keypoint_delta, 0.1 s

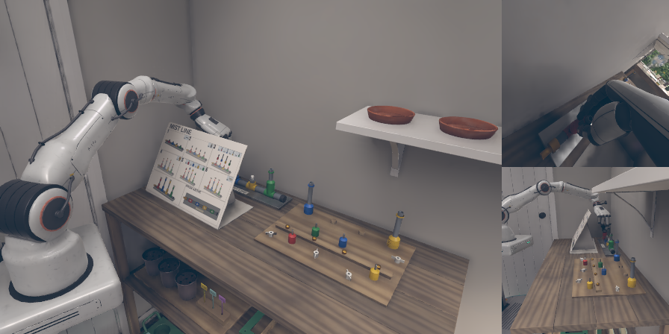R -128 526 1257, 0 100 0, 98 0 -22, 6, tips 19 51 177, 34 79 177, 8 77 177, -14 61 79, -31 60 72. Base. Camera 639, 1 41 91, 100 -2 0

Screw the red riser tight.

R501499499496500494506500508t500499500i500502500m500502500r500500500l501499500 B500500500
